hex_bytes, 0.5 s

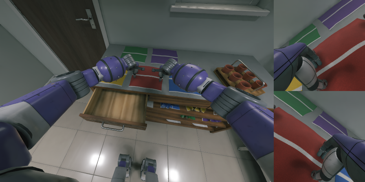R 180 523 481, 0 100 1, 18 -1 98, 42, tips 15 19 124, 21 75 125, 4 76 125, -12 76 121. L -10 523 516, 1 100 2, -18 2 -98, 42, tips 15 -19 124, 21 -75 125, 4 -75 125, -13 -76 122. Base. Head 8 56. Camera 1338, 0 83 56, 100 0 0

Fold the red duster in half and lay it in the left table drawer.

800800800800800800FA082098B78A8007237C18007937E37F47B6801800800800800800800FFF82166178B8008F07CA80C8787E4800851800800800800800800
